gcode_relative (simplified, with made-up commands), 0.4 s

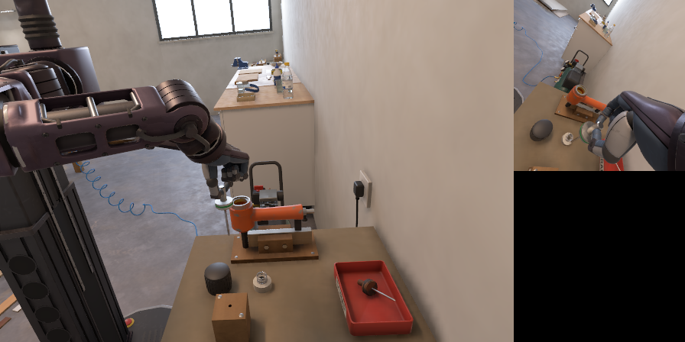R 395 -314 262, 1 1 -100, 53 85 1, 3, tips 14 26 91, 16 45 93, 6 38 52, -8 34 48, -18 34 43. Base. Camera 398 -809 524, 11 90 -41, 98 -15 -9

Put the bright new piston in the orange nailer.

G91 G1 X19.9 Y88.5 Z0.3 A0.7 B-0.2 C7.2 S0.0
M100 (little) -0.3 0.9 0.1
